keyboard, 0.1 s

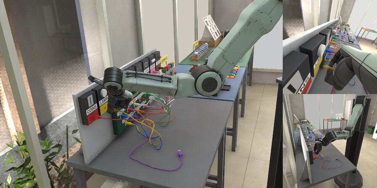R -163 493 1074, -35 92 19, 48 0 88, 0, tips 23 42 128, 25 67 131, 8 54 75, -14 52 67. Base. Camera 1550, -3 36 93, 100 8 0

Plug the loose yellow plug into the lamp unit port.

> thumb 0 -3 2 index -1 3 2
